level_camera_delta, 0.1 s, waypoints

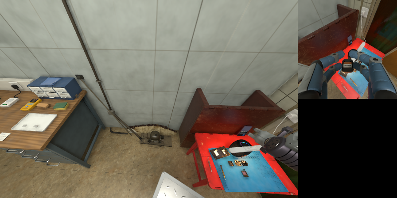R 601 518 229, 57 65 50, 65 0 -76, 10, tips 18 -14 143, 18 12 143, -18 22 146, -18 -22 146. Base. Camera 965, 0 71 71, 100 0 0

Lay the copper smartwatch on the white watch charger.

R500500500500500500499t500500500i500499499m500488496r500513496 B492514516
